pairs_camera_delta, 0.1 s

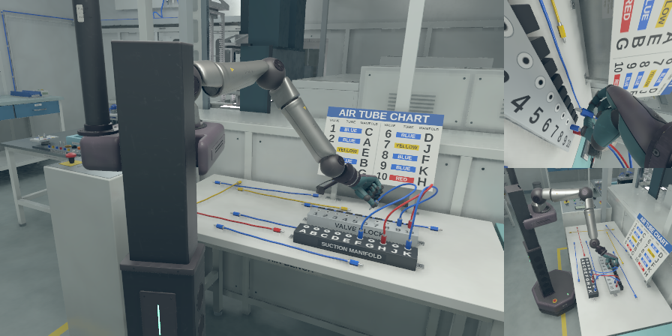R 430 129 1200, 65 75 -13, 46 -25 86, 0, tips 17 36 106, 19 57 107, 7 45 62, -10 43 56, -22 42 51. Base. Camera 554, 2 -96 -29

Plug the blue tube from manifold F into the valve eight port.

position x=+39 y=+16 z=-22 rotation rx=-2.9 ry=+0.4 rz=-6.7 grip=-1 thumb thumb_x=+4 thumb_y=+22 thumb_z=-15 index index_x=+4 index_y=-20 index_z=-13 middle middle_x=+0 middle_y=+0 middle_z=+0 ring ring_x=+0 ring_y=+0 ring_z=+0 little little_x=+1 little_y=-1 little_z=+1
